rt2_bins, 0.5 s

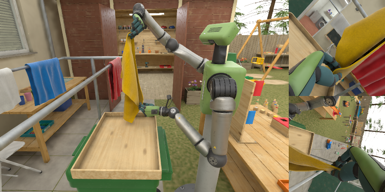R 546 105 1487, 47 58 -66, -84 53 -13, 0, tips 16 35 126, 25 49 125, 4 52 126, -10 43 56, -22 42 50. L 497 78 1052, 78 -62 1, -62 -78 -1, 0, tips 16 -38 124, 23 -54 125, 6 -52 124, -10 -41 58, -21 -41 52. Camera 217 979 1473, 26 -90 -36, -96 -27 -1

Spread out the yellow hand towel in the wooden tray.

0 128 122 123 129 138 106 255 128 128 128 128 128 128 128 128 128 128 128 128 128 128 128 127 147 132 128 128 130 255 127 127 127 128 128 128 128 129 128 127 127 128 128 128 128
